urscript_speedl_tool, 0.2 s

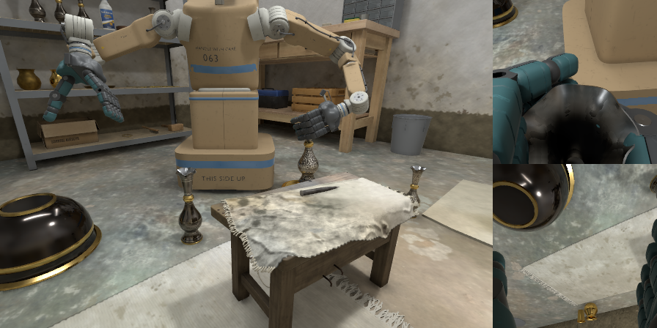R -509 94 793, 5 94 -34, 99 -1 13, 156, tips 0 -96 181, 43 93 184, 14 93 184, -14 93 184, -43 93 184. L 236 205 1116, -90 42 11, 12 -1 99, 0, tips 0 8 176, 43 -7 182, 14 -7 182, -14 -7 182, -43 -7 182. Camera 525, 0 32 95, 100 1 0

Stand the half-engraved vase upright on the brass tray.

speedl(in_tool([0.000, 0.000, 0.000, 0.00, 0.00, 0.00]), a=5) # right
rq_move(0) # right
set_thumb([0.000, 0.000, 0.000]) # right
set_index([0.000, 0.000, 0.000]) # right
set_middle([0.000, 0.000, 0.000]) # right
set_ring([0.000, 0.000, 0.000]) # right
set_little([0.000, 0.000, 0.000]) # right
speedl(in_tool([-0.039, 0.089, 0.026, -0.03, -0.01, 0.01]), a=5) # left
rq_move(255) # left
set_thumb([0.000, 0.000, 0.000]) # left
set_index([0.000, 0.000, 0.000]) # left
set_middle([0.000, 0.000, 0.000]) # left
set_ring([0.000, 0.000, 0.000]) # left
set_little([0.000, 0.000, 0.000]) # left
